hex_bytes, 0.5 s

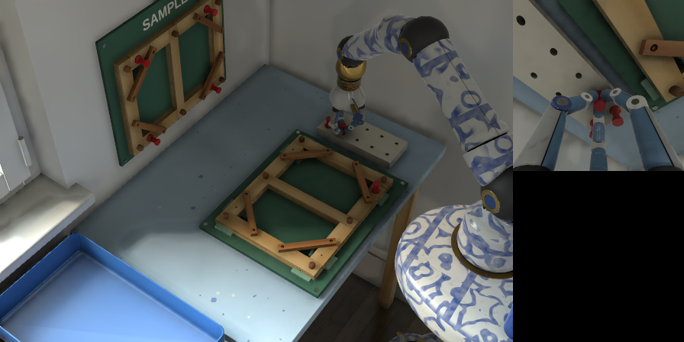R 228 1321 1414, 0 100 0, -95 0 32, 6, tips 0 -9 146, 10 6 146, -10 6 146. Base. Camera 1352, 0 72 69, 100 0 0

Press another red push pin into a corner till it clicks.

9848D56877FB7FB88BFFF800800800800800800800800800800800800
